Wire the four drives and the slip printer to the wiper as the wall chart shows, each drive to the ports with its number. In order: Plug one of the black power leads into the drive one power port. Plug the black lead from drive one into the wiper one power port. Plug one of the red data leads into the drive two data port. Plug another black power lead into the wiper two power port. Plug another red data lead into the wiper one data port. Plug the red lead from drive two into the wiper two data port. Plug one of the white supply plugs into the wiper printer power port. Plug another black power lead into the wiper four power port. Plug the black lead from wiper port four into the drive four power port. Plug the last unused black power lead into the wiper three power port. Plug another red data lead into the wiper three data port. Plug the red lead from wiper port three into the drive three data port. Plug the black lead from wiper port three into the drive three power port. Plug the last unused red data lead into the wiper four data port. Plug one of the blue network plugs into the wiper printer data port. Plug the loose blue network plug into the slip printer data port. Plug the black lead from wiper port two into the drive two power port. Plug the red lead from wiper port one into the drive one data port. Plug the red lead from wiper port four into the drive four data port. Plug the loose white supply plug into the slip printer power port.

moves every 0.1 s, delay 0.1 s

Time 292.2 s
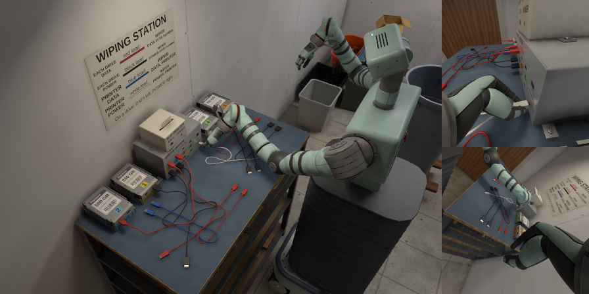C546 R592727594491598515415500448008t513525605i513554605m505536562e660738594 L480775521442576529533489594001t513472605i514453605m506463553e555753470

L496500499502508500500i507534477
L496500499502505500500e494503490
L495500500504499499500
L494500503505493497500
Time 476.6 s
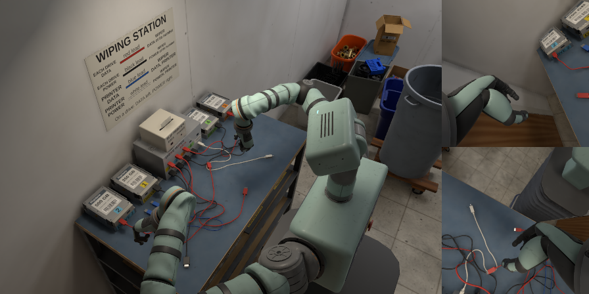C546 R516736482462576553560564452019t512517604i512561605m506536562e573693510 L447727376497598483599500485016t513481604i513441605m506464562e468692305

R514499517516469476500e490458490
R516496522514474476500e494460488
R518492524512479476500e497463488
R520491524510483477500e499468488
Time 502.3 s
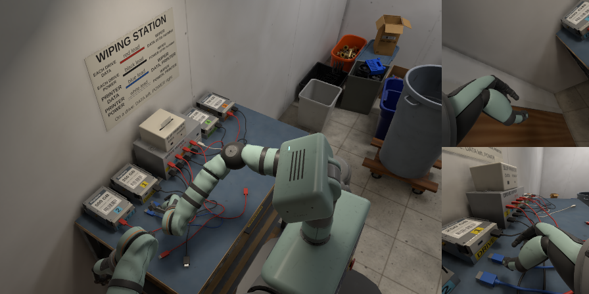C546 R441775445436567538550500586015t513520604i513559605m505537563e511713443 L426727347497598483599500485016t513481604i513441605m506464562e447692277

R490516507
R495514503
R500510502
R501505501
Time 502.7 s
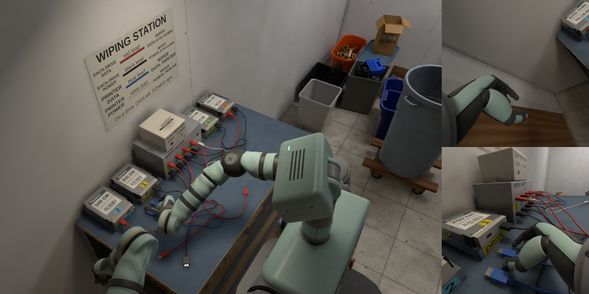C546 R438781446436567537549500587015t513520604i513559606m505537563e511718440 L426727347497598483599500485016t513481604i513441605m506464562e447692277

hold
hold
Rt499500501
Rt499502501i499497500
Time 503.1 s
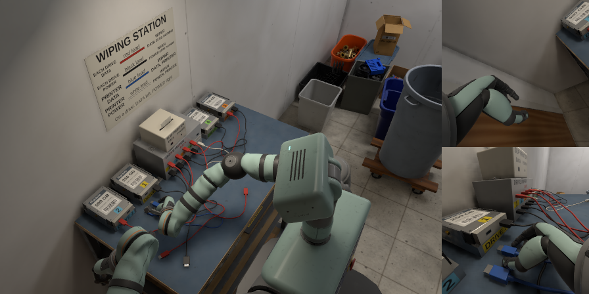C546 R438782447435567537549500587015t513520604i513559606m505537563e511718439 L426727347497598483599500485016t513481604i513441605m506464562e447692277

Rt499507500i499494500
Rt499505500i500494500
Rt499506499i500493499
Rt500505500i501491499
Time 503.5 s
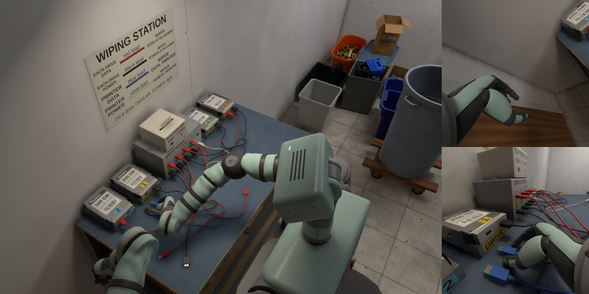C546 R438782447435567537549500587009t513525605i513557606m505537563e511718440 L426727347497598483599500485016t513481604i513441605m506464562e447692277

Rt499502500i500495499
Rt500508497i501491497m500500499
Rt501516494i503484494m500500497
Rt502521491i504480491
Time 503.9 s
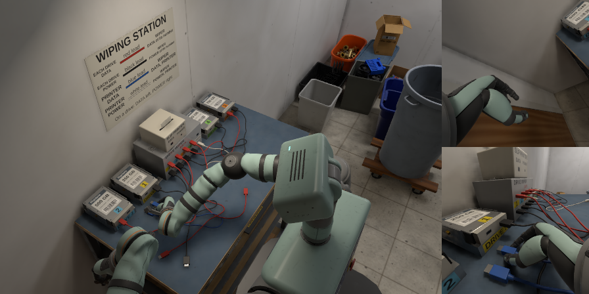C546 R438782446435567536549500587004t514527604i513551605m505537562e511719439 L426727347497598483599500485016t513481604i513441605m506464562e447692277

R502499501i503481492m500500497
Rt501520492m500500497
hold
Rt501517494i497483493m500500497
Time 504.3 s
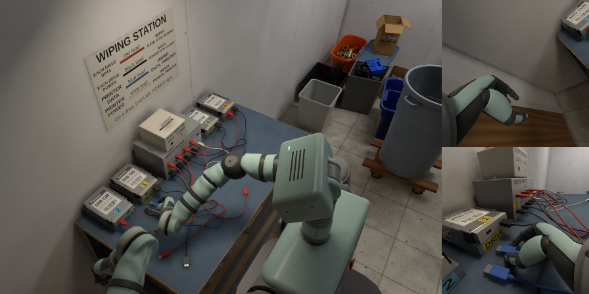C546 R438782447435567537549500587001t514529604i522549605m505537558e511718440 L426727347497598483599500485016t513481604i513441605m506464562e447692277

Rt502519493i495482491
Rt502514495i495482492
Rt501505499i502494498m500500501
Rt499500500i507499500
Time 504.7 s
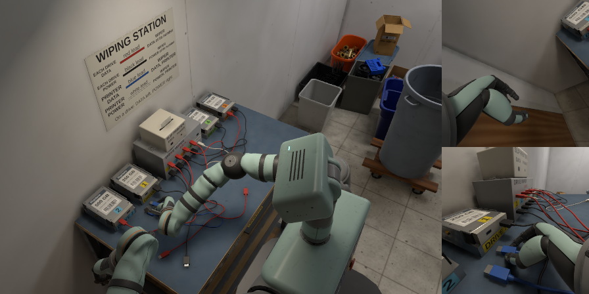C546 R438782447435567537549500587002t514528604i518550605m505537556e511718440 L426727347497598483599500485016t513481604i513441605m506464562e447692277

Rt500499500i503501500
Rt499498500i502501500
Rt499497500i501501500
Rt499492500i499506500m500500502
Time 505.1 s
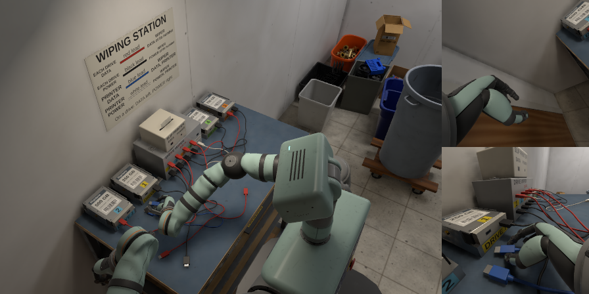C546 R438782447435567537549500587004t514528604i523552606m505537557e511718440 L426727347497598483599500485016t513481604i513441605m506464562e447692277

Rt499490501i495508500m500500503
Rt498490501i492506500m500500504
Rt498491501i492503500
Rm500500502
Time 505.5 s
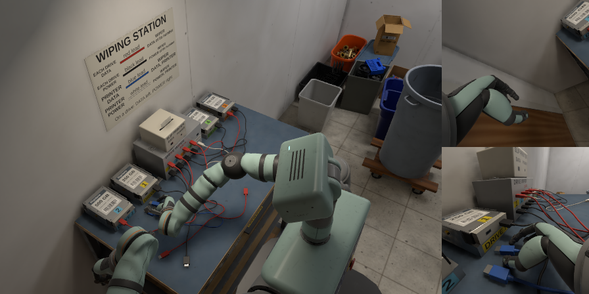C546 R438782447435567537549500587015t514520604i516559606m505537561e511718440 L426727347497598483599500485016t513481604i513441605m506464562e447692277

Rt497494500
Ri498500500
hold
hold
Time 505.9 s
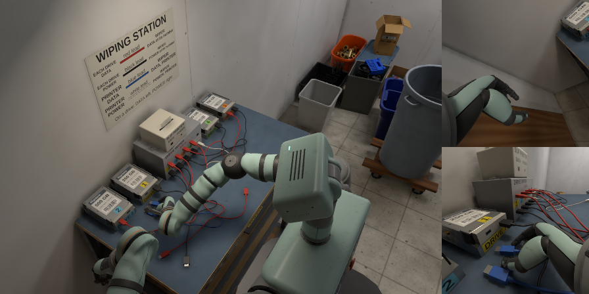C546 R438782447435567537549500587018t513517604i513559606m505537562e511718440 L426727347497598483599500485016t513481604i513441605m506464562e447692277

Ri499500499
R502498500t497498500
R504489499t497499500
R507479497t499505500i500494499
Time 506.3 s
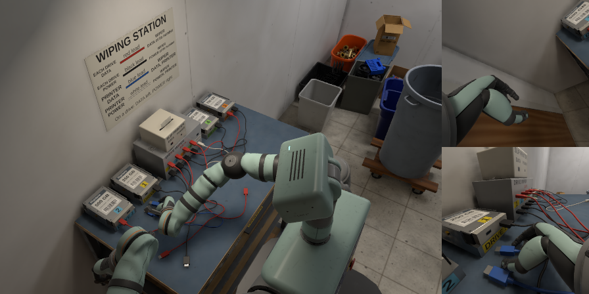C546 R439781446435567537549500587020t511516604i513559605m505537562e511717441 L426727347498598483599500485016t513481604i513441605m506464562e447692277

R515477492t502515498i502486497m500500498
R524480488t502501500i500501500m500500501
R525484488t501499500
R522490489m500500501
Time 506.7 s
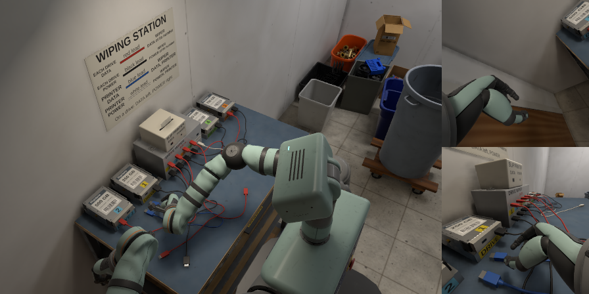C546 R447772442435567536549500587012t513522604i513555604m505537562e512710446 L426727347497598483599500485016t513481604i513441605m506464562e447692277

R513495493
R505498498i500501501
hold
hold
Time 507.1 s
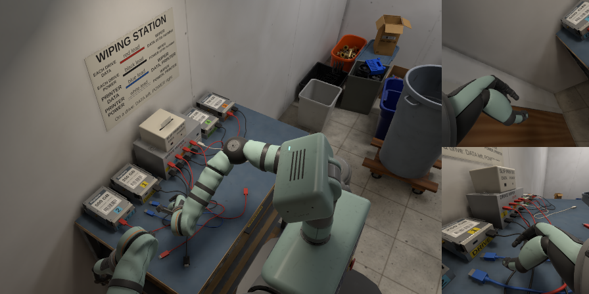C546 R450772440435567536549500587016t512520604i513559605m505537562e512709447 L426727347497598483599500485016t513481604i513441605m506464562e447692277

R493501506500495500500
R485504511500489500500i500499500
R481506515499485500500
R480508516499484500500
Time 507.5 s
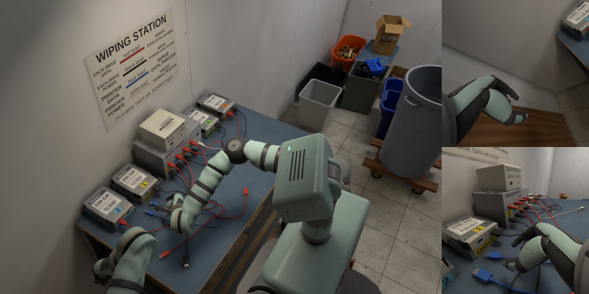C546 R444774444431567527537500593016t512519604i513559606m505537562e515711450 L426727347497598483599500485016t513481604i513441605m506464562e447692277

R484513513500489500500
R489516508
R494515504
R498511501
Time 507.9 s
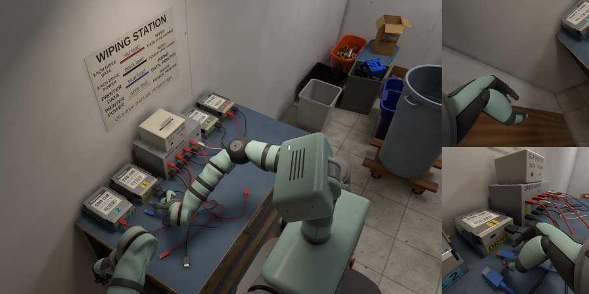C546 R438780448429568521528500596016t512519604i513559606m505537562e515715450 L426727347497598483599500485016t513481604i513441605m506464562e447692277

R501506500
hold
Rt500501501
hold
